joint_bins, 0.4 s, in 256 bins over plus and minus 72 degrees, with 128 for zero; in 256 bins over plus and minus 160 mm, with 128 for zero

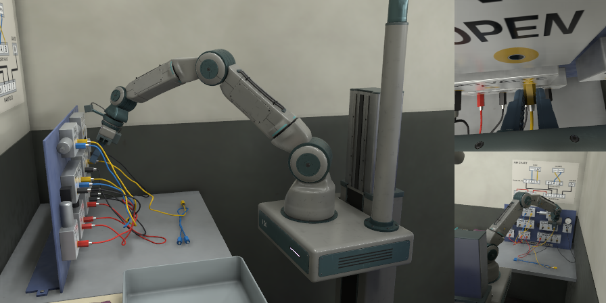R joints 36 42 -7 72 30 45 -52, 645 -405 210, 49 -5 -87, -10 -100 0, 14. Torso joints 520. Base. Camera 649 1033 555, -30 -92 -23, -95 31 -1

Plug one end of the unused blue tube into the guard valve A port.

128 127 128 129 128 128 128 66 128 128 128 128
